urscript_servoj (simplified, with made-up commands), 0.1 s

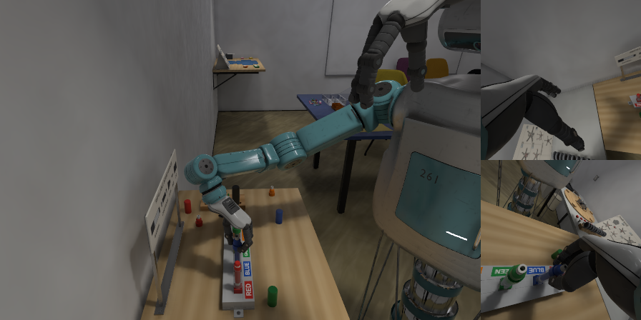R joints 58 29 -29 54 77 -107 -100, 512 -285 923, 0 0 -100, -36 93 0, 21, tips 15 25 125, 24 61 126, 6 61 126. L joints 123 7 -60 75 72 -115 61, 472 28 1383, 0 0 -100, -100 0 0, 96, tips 15 12 123, 21 -106 124, 4 -106 125. Torso joints 349. Base. Camera 834 252 1465, -48 -77 -43, -85 53 -1
right: servoj([1.0099, 0.5015, -0.4990, 0.9367, 1.3356, -1.8653, -1.7454])
right: rq_move(200)
right: set_thumb([0.015, 0.025, 0.125])
right: set_index([0.024, 0.061, 0.126])
right: set_middle([0.006, 0.061, 0.126])
left: servoj([2.1485, 0.1259, -1.0422, 1.3050, 1.2570, -2.0052, 1.0657])
left: rq_move(0)
left: set_thumb([0.015, 0.012, 0.123])
left: set_index([0.021, -0.106, 0.124])
left: set_middle([0.004, -0.106, 0.125])
set_torso([0.349])
set_base([0.000, 0.000, 0.0000])

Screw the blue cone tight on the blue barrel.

right: servoj([0.9909, 0.5118, -0.4834, 0.9644, 1.3386, -1.8496, -1.7061])
right: rq_move(209)
right: set_thumb([0.015, 0.029, 0.124])
right: set_index([0.023, 0.058, 0.125])
right: set_middle([0.006, 0.058, 0.125])
set_base([0.000, 0.000, -0.0004])
